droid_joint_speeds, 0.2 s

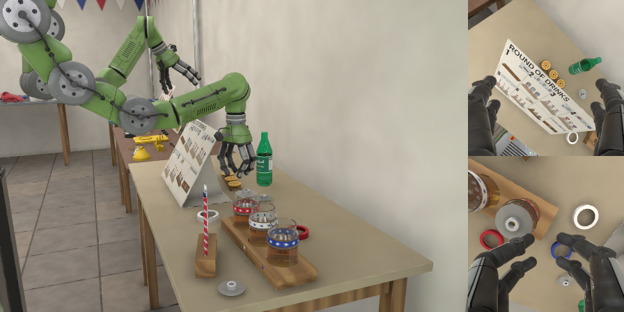R joints -11 31 16 59 131 133 20, 611 -93 184, 1 0 -100, -53 85 0, 28, tips 19 -22 147, 18 22 147, -18 22 147, -18 -21 146. L joints 24 -7 73 75 132 139 -120, 551 382 415, 51 13 -85, 63 -73 26, 126, tips 18 74 147, 18 -74 147, -18 -74 147, -18 74 147. Torso joints 834. Base. Camera 217 -1219 543, 31 92 -25, 94 -33 -1

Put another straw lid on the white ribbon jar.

[-0.24, 0.04, -0.05, -0.21, 0.21, -0.32, -1.12, 0.78, 0.000, 0.000, 0.000, 0.000, 0.000, 0.000, 0.000, 0.000, 0.000, 0.000, 0.000, 0.000, -0.01, 0.01, 0.00, 0.00, 0.00, 0.00, 0.01, 0.00, 0.000, 0.000, 0.000, 0.000, 0.000, 0.000, 0.000, 0.000, 0.000, 0.000, 0.000, 0.000, 0.000, 0.000, 0.000, 0.00]
